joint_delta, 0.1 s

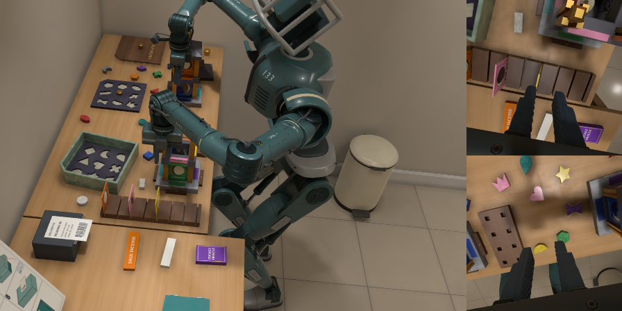R joints 113 52 -102 122 -74 88 79, 368 -188 216, 0 0 -100, -18 -98 1, 26. L joints 106 48 -102 107 101 -88 -42, 438 200 192, 0 1 -100, -98 18 1, 21. Torso joints 336. Base. Camera 509 1291 1223, -19 -72 -67, -98 15 12

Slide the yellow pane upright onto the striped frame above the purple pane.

R499500499500498499500500 L456537464496446550460500 T501 B500500500
